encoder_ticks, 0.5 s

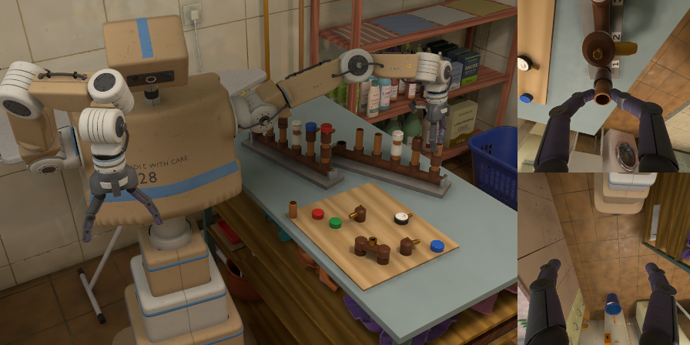R joints 149 4 -120 77 -84 60 61, 383 -144 1116, 0 0 -100, 0 100 0, 126, tips 0 -74 146, 0 74 147. L joints -4 114 -55 39 -43 64 8, 126 827 952, 15 8 -99, -58 82 -2, 17, tips 0 15 144, 0 -18 145. Torso joints 426. Base. Camera 1363 -180 1826, -80 28 -53, 35 94 -4
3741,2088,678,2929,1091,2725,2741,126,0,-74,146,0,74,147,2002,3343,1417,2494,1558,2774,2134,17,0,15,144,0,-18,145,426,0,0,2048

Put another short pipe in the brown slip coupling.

3740,2088,677,2929,1091,2725,2741,126,0,-74,146,0,74,147,2004,3342,1418,2497,1556,2767,2133,38,0,28,146,0,-28,146,426,0,0,2048
